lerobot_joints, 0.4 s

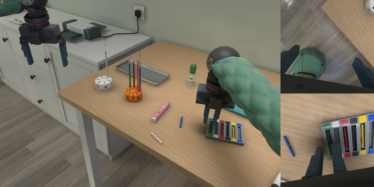R joints -45 94 48 103 93 -92 25, 634 -683 843, 1 0 -100, -16 -99 0, 18. L joints 102 15 -84 96 -77 98 -98, 705 -137 990, 0 0 -100, 0 -100 0, 110. Torso joints 459. Camera 40 -518 1338, 82 9 -56, 10 -99 0
{"right_j1.pos": -45.1, "right_j2.pos": 94.0, "right_j3.pos": 48.2, "right_j4.pos": 102.9, "right_j5.pos": 93.2, "right_j6.pos": -91.5, "right_j7.pos": 25.2, "right_grip.pos": 16, "left_j1.pos": 102.4, "left_j2.pos": 15.5, "left_j3.pos": -83.9, "left_j4.pos": 95.5, "left_j5.pos": -77.4, "left_j6.pos": 97.9, "left_j7.pos": -98.4, "left_grip.pos": 100, "t1.pos": 459.3}

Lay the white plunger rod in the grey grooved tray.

{"right_j1.pos": -42.2, "right_j2.pos": 93.7, "right_j3.pos": 47.8, "right_j4.pos": 112.8, "right_j5.pos": 94.3, "right_j6.pos": -93.3, "right_j7.pos": 12.5, "right_grip.pos": 16, "left_j1.pos": 102.4, "left_j2.pos": 15.4, "left_j3.pos": -83.9, "left_j4.pos": 95.5, "left_j5.pos": -77.4, "left_j6.pos": 97.9, "left_j7.pos": -98.4, "left_grip.pos": 100, "t1.pos": 459.3}
